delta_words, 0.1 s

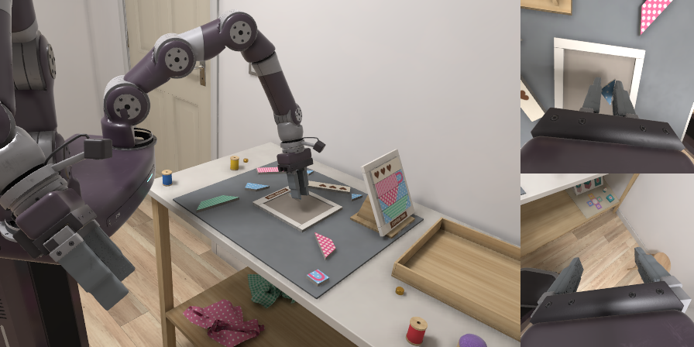R -155 336 384, 65 73 -20, 21 -42 -88, 94. L 141 563 1044, 21 94 -26, -75 -1 -66, 24. Base. Camera 1432, 2 44 90, 100 -5 0

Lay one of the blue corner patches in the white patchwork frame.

R right 0 tipaway 0 L right 4 away 35 ccw 15 close 6 B500500500
